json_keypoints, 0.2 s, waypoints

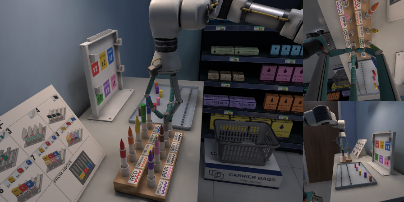R 552 15 138, 0 0 -100, 73 -68 0, 14, tips 0 -14 199, 11 7 198, -12 7 199. Base. Camera 450 578 487, 22 -86 -46, -97 -24 -3
{"arm": {"points": [552.5, 14.8, 258.2, 539.8, 27.1, 138.2, 564.9, 3.5, 138.1], "thumb": [0.0, -14.3, 198.6], "index": [11.1, 6.8, 198.3], "middle": [-11.8, 6.6, 198.5]}, "base": [0.0, 0.0, 0.000]}

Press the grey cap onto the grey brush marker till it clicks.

{"arm": {"points": [552.9, 14.1, 285.1, 539.1, 27.2, 165.2, 566.1, 2.2, 165.0], "thumb": [0.0, -16.3, 198.6], "index": [12.1, 7.8, 198.3], "middle": [-13.8, 7.6, 198.6]}, "base": [0.1, 0.0, 0.000]}
